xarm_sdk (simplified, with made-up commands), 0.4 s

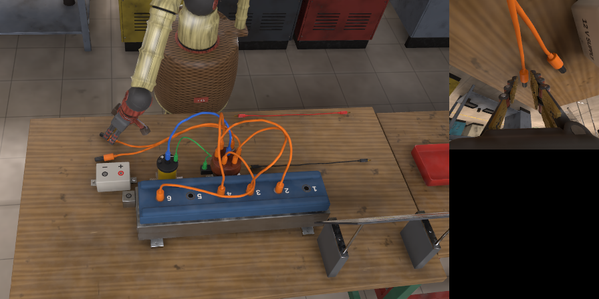R 426 -365 865, -26 -32 -91, 77 -64 0, 30. Base. Camera 1589 -351 2262, -59 21 -78, 20 97 11
arm.set_servo_cartesian([425.5, -364.9, 865.3, 179.7, 24.5, 49.9])
arm.set_gripper_position(193)
base.move(0.0, 0.0, 0.0)

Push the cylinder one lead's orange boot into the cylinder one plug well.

arm.set_servo_cartesian([425.8, -364.6, 855.4, 179.6, 24.5, 49.9])
base.move(-0.2, 0.1, 0.0)
